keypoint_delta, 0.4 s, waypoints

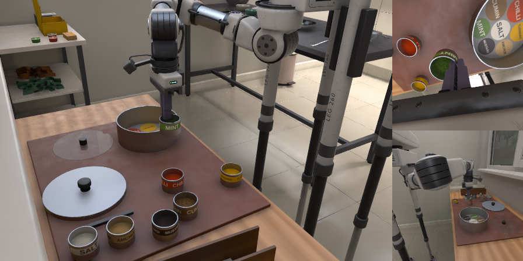R -73 390 809, 0 100 0, -41 0 91, 3. Base. Camera 534, 1 48 88, 100 -1 0

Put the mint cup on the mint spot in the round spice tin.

R428515576498501506501501498
